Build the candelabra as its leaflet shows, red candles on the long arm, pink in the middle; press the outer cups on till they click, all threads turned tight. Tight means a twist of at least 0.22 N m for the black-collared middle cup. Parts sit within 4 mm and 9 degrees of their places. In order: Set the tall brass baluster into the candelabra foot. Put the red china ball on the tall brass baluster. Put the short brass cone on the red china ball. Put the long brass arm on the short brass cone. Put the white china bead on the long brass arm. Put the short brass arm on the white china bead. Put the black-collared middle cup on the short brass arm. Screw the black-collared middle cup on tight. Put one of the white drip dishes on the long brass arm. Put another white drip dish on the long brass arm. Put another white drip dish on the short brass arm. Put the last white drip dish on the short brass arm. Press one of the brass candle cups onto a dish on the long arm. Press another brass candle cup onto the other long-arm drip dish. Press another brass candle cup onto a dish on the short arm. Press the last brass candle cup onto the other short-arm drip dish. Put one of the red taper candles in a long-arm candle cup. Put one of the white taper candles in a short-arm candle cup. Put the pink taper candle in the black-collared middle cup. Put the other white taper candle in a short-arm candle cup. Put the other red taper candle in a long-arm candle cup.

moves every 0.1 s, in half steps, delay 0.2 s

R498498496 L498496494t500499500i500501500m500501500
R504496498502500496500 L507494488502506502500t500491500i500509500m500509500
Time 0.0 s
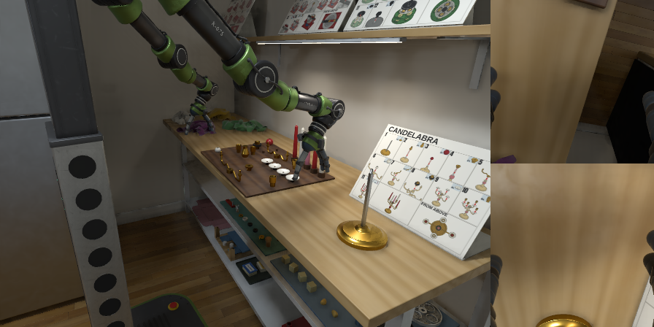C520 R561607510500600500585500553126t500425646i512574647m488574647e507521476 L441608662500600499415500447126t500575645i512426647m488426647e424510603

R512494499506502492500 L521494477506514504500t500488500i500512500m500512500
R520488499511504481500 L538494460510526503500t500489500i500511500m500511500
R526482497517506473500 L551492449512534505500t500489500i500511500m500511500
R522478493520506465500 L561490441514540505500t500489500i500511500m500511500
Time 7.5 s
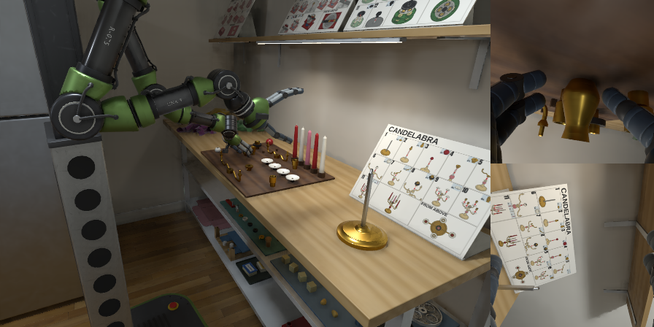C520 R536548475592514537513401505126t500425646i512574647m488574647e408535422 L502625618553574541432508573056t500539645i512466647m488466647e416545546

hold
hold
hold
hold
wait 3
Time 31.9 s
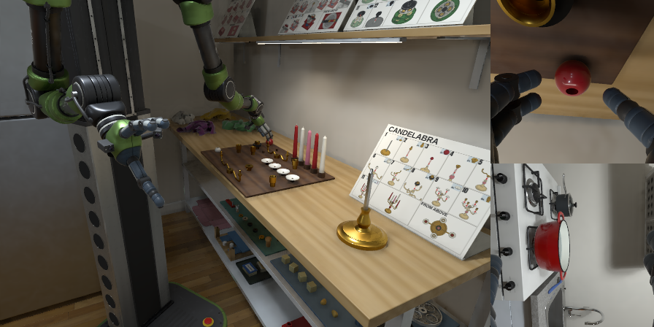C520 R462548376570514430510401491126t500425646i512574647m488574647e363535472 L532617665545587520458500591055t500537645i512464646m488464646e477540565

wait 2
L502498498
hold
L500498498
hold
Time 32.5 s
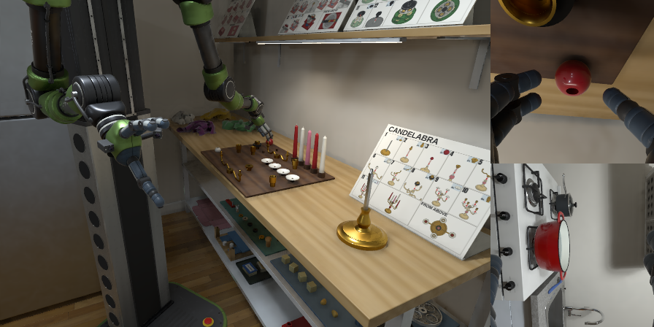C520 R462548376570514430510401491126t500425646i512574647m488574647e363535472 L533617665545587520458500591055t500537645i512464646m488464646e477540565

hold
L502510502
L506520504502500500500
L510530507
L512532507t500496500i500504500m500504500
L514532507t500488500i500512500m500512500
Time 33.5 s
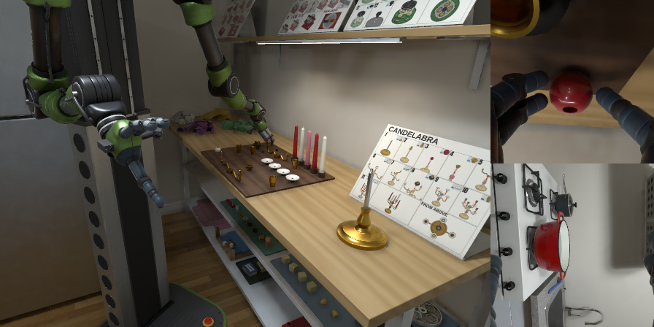C520 R462548376570514430510401491126t500425646i512574647m488574647e363535472 L536625667545587521458500591036t500527646i512474646m488474647e482535572

Lt500480493i500516496m500516496
Lm500516496
Lt500486496i500510498
Lt500490498i500507499m500513497
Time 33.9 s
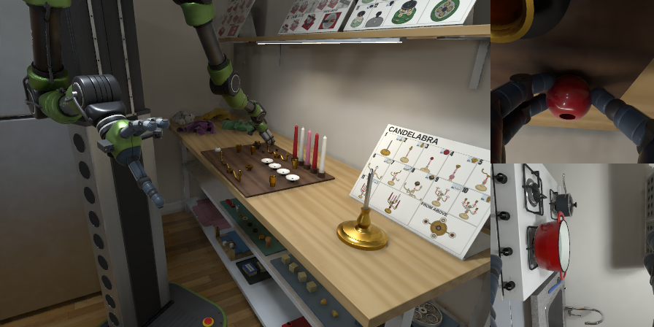C520 R461548376570514430510401491126t500425646i512574647m488574647e363535472 L536626667545587521458500591031t500523644i512478645m488474646e482535573

hold
Li500506498m500512497
L498496498t500490497m500511497
L498488498
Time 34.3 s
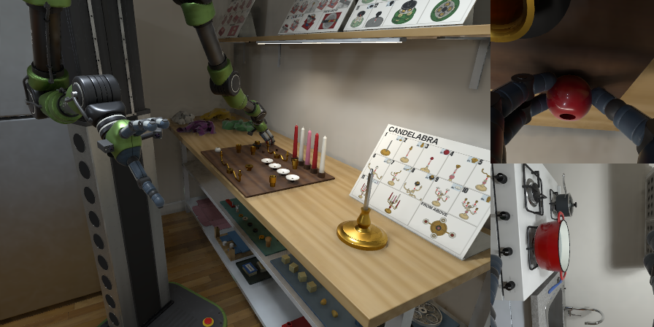C520 R462548376570514430510401491126t500425646i512574647m488574647e363535472 L536626667545587521458500591031t500524644i512478646m488474646e482535573

L498476498t500491498i500505499
L498468500
L500466498m500510498
L500476498
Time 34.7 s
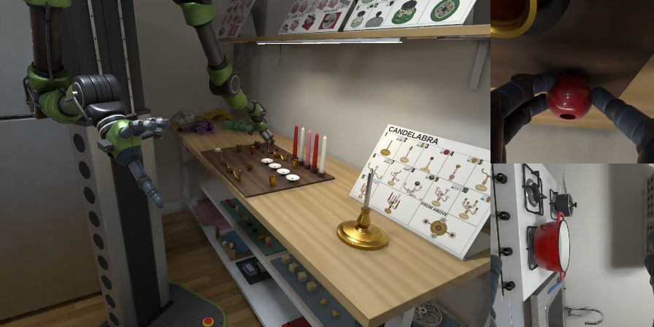C520 R462548376570514430510401491126t500425646i512574647m488574647e363535472 L536624667545587521458500591031t500524645i512478646m488474646e481536571

L500486498t500489497i500506498m500512497
Lt500488496i500507497m500513496
Li500508498
Lt500487496m500514496
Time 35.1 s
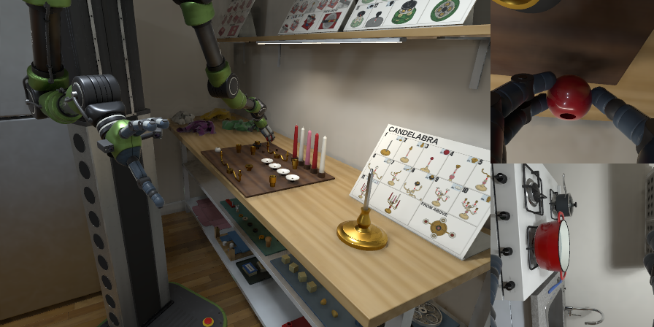C520 R461548376570514430510401491126t500425646i512574647m488574647e363535472 L536620667545587521458500591031t500524645i512478646m488474647e480537569

Li500508498
L500486496
L502468494
L519452481500502500500
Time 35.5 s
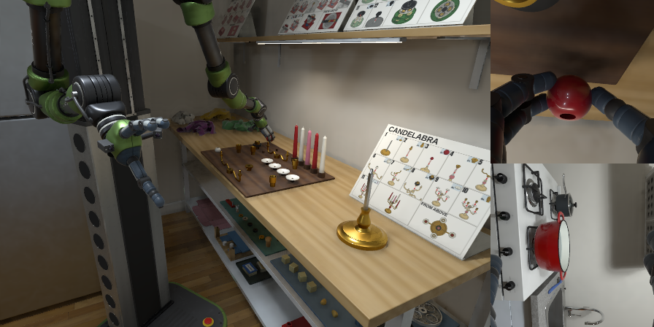C520 R462548376570514430510401491126t500425646i512574647m488574647e363535472 L536620667545587521458500591031t500524645i512478646m488474646e480537569

L544444460500506500500
L573446438500510498500
L590456421500512498500
L600464415500514498500
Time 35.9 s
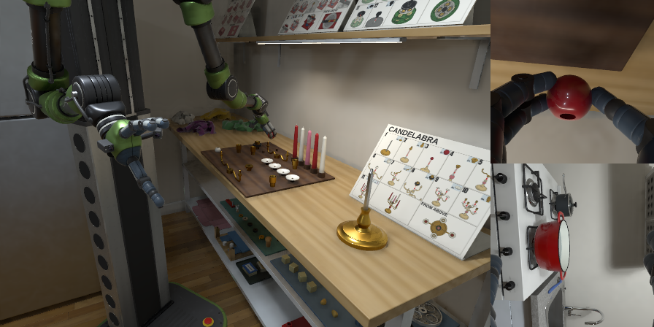C520 R461548376570514430510401491126t500425646i512574647m488574647e363535472 L541613663546587520460500592031t500524645i512478646m488474646e479540563

L602468413500514500500
L604468412500514500500
L604468412500514500500
L604470412500514498500
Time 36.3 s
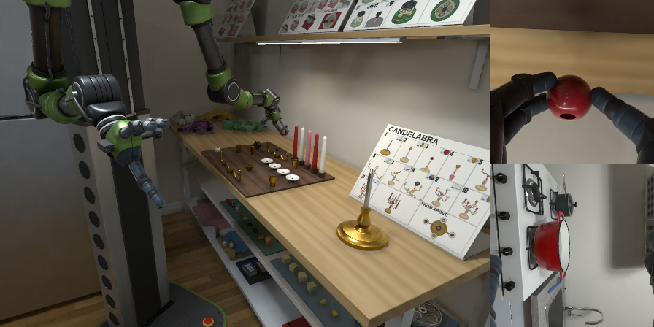C520 R462548376570514430510401491126t500425646i512574647m488574647e363535472 L558606649547586517467500594031t500524645i512478646m488474646e483541557

L604470412498516498500
L601468411498516498500
L601468411498516498500
L597468407500514498500
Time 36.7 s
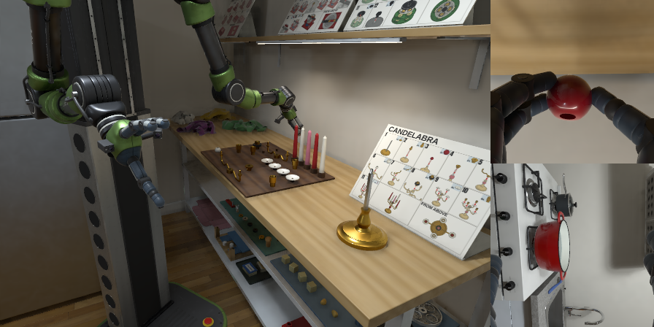C520 R462548376570514430510401491126t500425646i512574647m488574647e363535472 L576602634549586513475500597031t500524645i512478646m488474646e488540554

L591468403500514498500
L585466397500516500500
L578464392498516500500t500488497
L570464386498516500500
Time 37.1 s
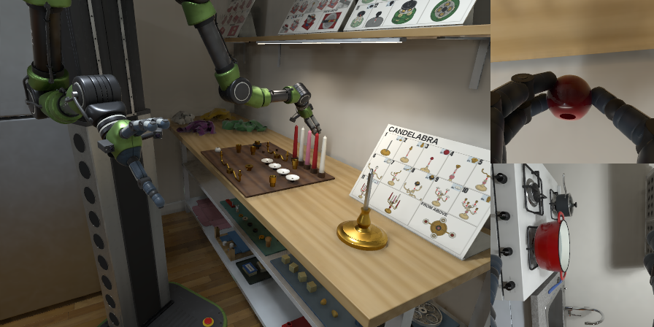C520 R462548376570514430510401491126t500425646i512574647m488574647e363535472 L593597618550586508483500599031t500524645i512478646m488474646e494539551

L560464381498516498500
L550464377500516498500
L539464372500516498500
L527466370500516500500
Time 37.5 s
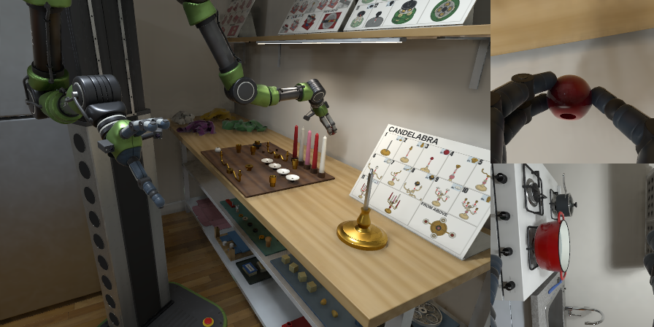C520 R462548376570514430510401491126t500425646i512574647m488574647e363535472 L605591598551586503493501600031t500524645i512478646m488474646e498539545

L517466367498516500500t500489497i500507498m500513497
L505466366498516500500
L495466364498516498500m500512497
L481468367498516498500
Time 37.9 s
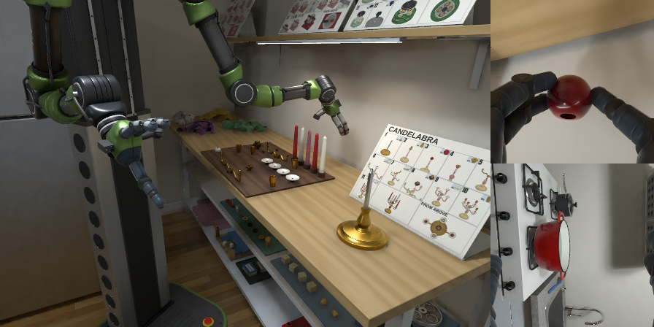C520 R462548376570514430510401491126t500425646i512574647m488574647e363535472 L610586576551586499502500600031t500524645i512478646m488474646e496540538

L473470367498516498500t500490497
L463470370498514500500i500506498
L457472370500514500500
L451472372500512500500
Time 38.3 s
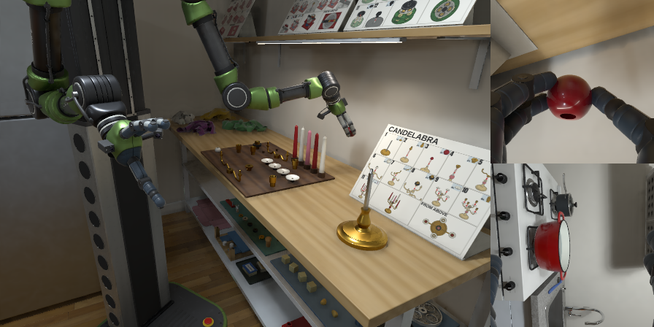C520 R462548376570514430510401491126t500425646i512574647m488574647e363535472 L607580553551586494511501599031t500524645i512478646m488474647e490543532

L447474373498512500500
L447472375498512500500
L445474375498514500500
L445474375498514500500
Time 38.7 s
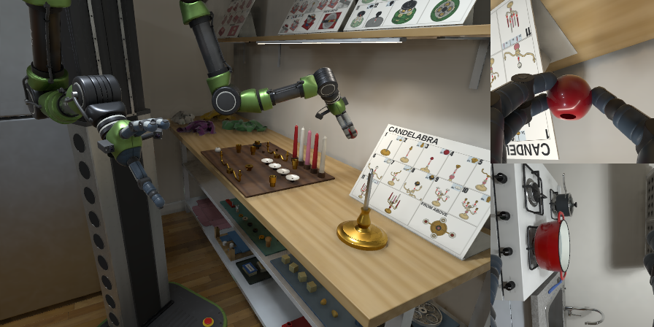C520 R462548376570514430510401491126t500425646i512574647m488574647e363535472 L599576530551586490518501598031t500524645i512478646m488474647e483545527

L445474375498512500500
L445474375498512500500
L445474375500512500500
L445474375498514500500
